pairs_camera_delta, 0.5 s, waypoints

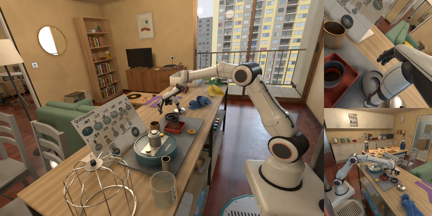R 63 28 1218, 10 91 40, -96 -2 27, 128, tips 21 -8 177, 34 141 178, 9 141 178, -14 57 94, -30 55 85. Camera 1426, -8 -91 -40

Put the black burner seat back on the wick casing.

position x=+10 y=+4 z=+31 rotation rx=-0.2 ry=-1.8 rz=+0.1 grip=-1 thumb thumb_x=+0 thumb_y=+0 thumb_z=+0 index index_x=+0 index_y=+0 index_z=+0 middle middle_x=+0 middle_y=+0 middle_z=+0 ring ring_x=+0 ring_y=+0 ring_z=+0 little little_x=+0 little_y=+0 little_z=+0
